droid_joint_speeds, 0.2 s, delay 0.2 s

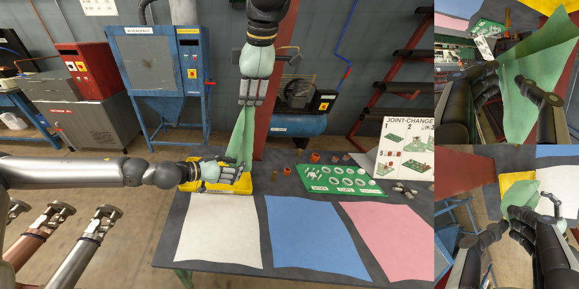R joints 153 5 -123 79 -73 50 -23, 562 -41 409, 29 1 -96, -96 -2 -29, 0, tips 0 -5 142, 23 10 147, 0 11 146, -23 10 147. L joints 91 56 -105 135 -3 -21 -4, 507 -20 193, 51 -81 -28, 85 53 0, 24, tips 0 22 145, 23 -20 146, 0 -20 146, -23 -20 147. Torso joints 653. Base. Head 6 37. Camera 141 10 561, 79 8 -61, 10 -100 0

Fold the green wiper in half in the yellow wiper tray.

[0.00, 0.00, 0.00, 0.00, 0.00, 0.00, 0.00, 1.00, 0.000, 0.000, 0.000, 0.000, 0.000, 0.000, 0.000, 0.000, 0.000, 0.000, 0.000, 0.000, -0.01, -0.02, 0.00, -0.01, 0.01, -0.01, -0.01, 0.81, 0.000, 0.000, 0.000, 0.000, 0.000, 0.000, 0.000, 0.000, 0.000, 0.000, 0.000, 0.000, 0.000, 0.000, 0.000, 0.00, 0.00, 0.00]
